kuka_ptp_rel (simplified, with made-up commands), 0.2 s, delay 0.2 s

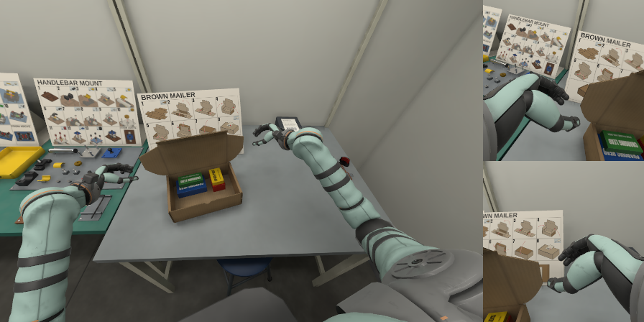R joints 20 40 1 112 55 -63 80, 567 -283 1000, 46 62 -63, 87 -47 17, 35, tips 12 16 104, 17 63 105, 3 63 105. L joints 27 16 -2 106 53 -73 76, 575 139 963, 28 -78 -56, -94 -33 0, 34, tips 13 -16 105, 18 -63 106, 4 -62 106. Torso joints 263. Base. Head -22 40. Camera 126 -33 1392, 64 -29 -71, -37 -93 4

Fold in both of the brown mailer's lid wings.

R: PTP_REL {A1 1.15, A2 -0.62, A3 -0.82, A4 -2.61, A5 1.62, A6 0.25, A7 0.08}
R: GRIP(34.9)
L: PTP_REL {A1 0.66, A2 -0.28, A3 -0.05, A4 -0.55, A5 -0.91, A6 -0.22, A7 0.54}
L: GRIP(34.5)
